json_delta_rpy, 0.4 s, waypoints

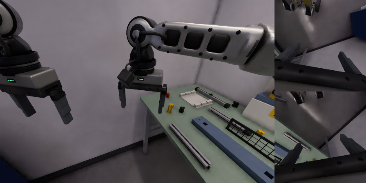R 397 66 287, 0 0 -100, 0 100 0, 110. L 278 292 313, 0 0 -100, 0 100 0, 110. Base. Head 13 30. Camera 127 20 501, 85 19 -50, 22 -98 0

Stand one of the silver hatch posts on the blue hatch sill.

{"right": {"position": {"x": 0.7, "y": 0.0, "z": -0.3}, "rotation": {"roll": 0.0, "pitch": 0.1, "yaw": 0.0}}, "left": {"position": {"x": 0.7, "y": 0.1, "z": -0.3}, "rotation": {"roll": 0.0, "pitch": 0.1, "yaw": 0.0}}, "base": {"forward": 110.0, "left": 0.0, "turn_left": 0.0}}
